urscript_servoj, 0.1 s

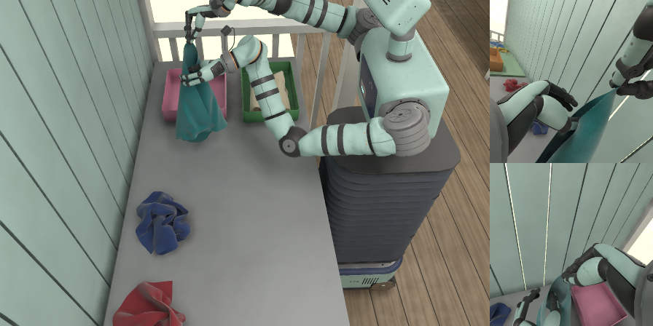R joints 108 35 -49 75 91 -122 144, 628 -40 470, 39 37 -84, 76 -65 6, 0, tips 9 36 104, 16 36 103, 3 41 106. L joints 73 -2 -22 85 6 -116 161, 647 -5 380, 88 -33 -34, -35 -94 0, 22, tips 13 -22 104, 18 -56 105, 4 -57 105. Torso joints 238. Base. Camera 483 920 1067, 0 -65 -76, -100 2 -2
servoj([1.8839, 0.6141, -0.8553, 1.3171, 1.5856, -2.1248, 2.5205]) # right
rq_move(255) # right
set_thumb([0.009, 0.036, 0.104]) # right
set_index([0.016, 0.036, 0.103]) # right
set_middle([0.003, 0.041, 0.106]) # right
servoj([1.2819, -0.0402, -0.3753, 1.4819, 0.1124, -2.0332, 2.8053]) # left
rq_move(186) # left
set_thumb([0.013, -0.022, 0.104]) # left
set_index([0.018, -0.056, 0.105]) # left
set_middle([0.004, -0.057, 0.105]) # left
set_torso([0.238])
set_base([0.000, 0.000, 0.0000])

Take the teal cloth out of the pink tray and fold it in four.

set_thumb([0.014, 0.048, 0.100]) # right
set_index([0.017, 0.031, 0.102]) # right
set_middle([0.004, 0.036, 0.104]) # right
rq_move(187) # left
